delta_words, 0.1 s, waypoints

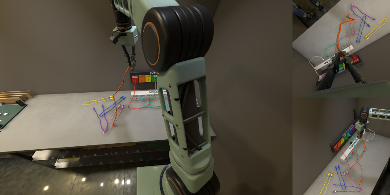R -87 256 552, 4 98 18, -97 0 25, 14. Base. Head -4 44. Camera 756, 0 69 72, 100 0 0

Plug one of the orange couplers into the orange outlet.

R right 42 down 43 away 44 tipaway 6 ccw 6 tipright 1 close 14 B500500500 E501501
